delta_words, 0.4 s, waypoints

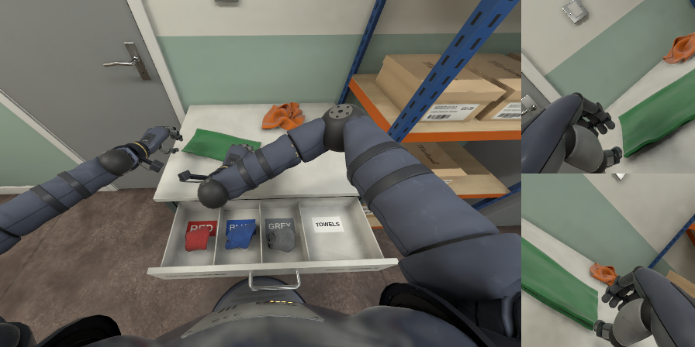R -67 447 407, 16 82 55, 23 -57 79, 27, tips 15 26 124, 21 68 125, 4 68 125, -13 68 122, -27 70 109. L -314 447 491, 17 82 55, -24 58 -78, 27, tips 15 -26 125, 21 -67 126, 4 -68 125, -12 -68 121, -27 -70 109. Base. Head -5 52. Camera 1312, 0 79 62, 100 0 0

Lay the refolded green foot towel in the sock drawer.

R left 2 up 10 near 7 close 1t500500500i500500500m500500500r500500500l500500500 L left 2 up 10 near 5 tipaway 0 close 1t500500500i500500500m500500500r500500501l500500500 B500500500 E500500
